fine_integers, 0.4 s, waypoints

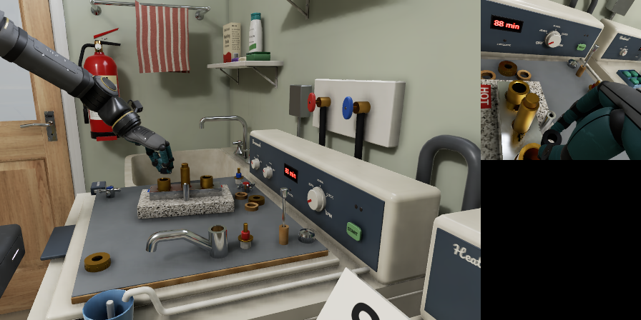R 488 156 120, 28 22 -94, 63 -78 0, 8, tips 13 24 104, 13 51 105, 5 37 56. Base. Camera 414 -615 335, 31 92 -25, 95 -32 0
48850,15630,12007,-28127,-9888,-5132,754,1283,2373,10445,1309,5088,10524,498,3686,5566,0,0,0

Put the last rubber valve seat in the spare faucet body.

48570,17042,11002,-27873,-10551,-4809,0,1294,3088,10279,1397,4493,10343,490,3676,5619,6,-11,0
